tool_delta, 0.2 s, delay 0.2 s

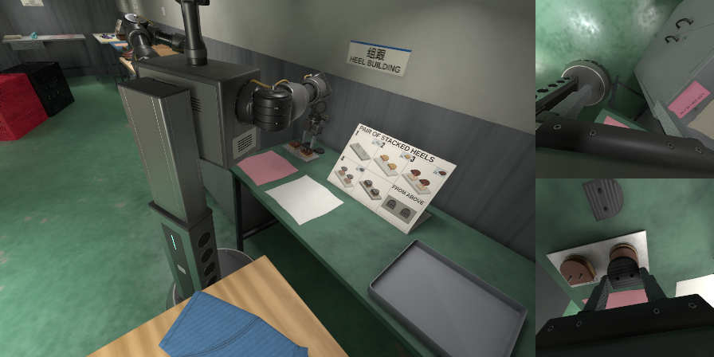R 236 639 1209, -14 98 -10, 58 0 -81, 51. L -350 483 1304, 0 100 0, 57 0 82, 110. Base. Camera 723, 2 59 81, 100 -3 0

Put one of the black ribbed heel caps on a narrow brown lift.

R500501501500500500491 L499500500 B500500500
